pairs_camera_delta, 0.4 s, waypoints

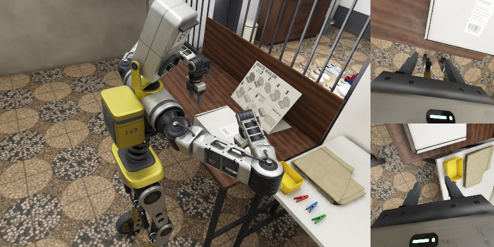R 274 109 1112, 25 60 76, 83 -53 15, 60. L 55 -124 1368, 3 72 69, 50 59 -64, 68. Base. Camera 1824, 8 -76 -64

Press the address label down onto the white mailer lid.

R: position x=+0 y=+0 z=+0 rotation rx=-0.1 ry=+0.0 rz=+0.0 | L: position x=-23 y=-12 z=+2 rotation rx=+0.6 ry=+0.5 rz=-0.5 | base forward=+0 left=+0 turn_left=+0.0
